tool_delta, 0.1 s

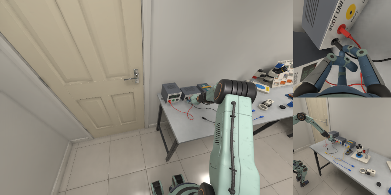R 411 683 657, -14 76 64, 17 65 -74, 16, tips 0 28 101, 8 5 147, -9 5 147. Base. Camera 1498, 0 70 71, 100 0 0

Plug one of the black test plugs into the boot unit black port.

R499497503500500500487t500500499i497498501m507499501 B500500500
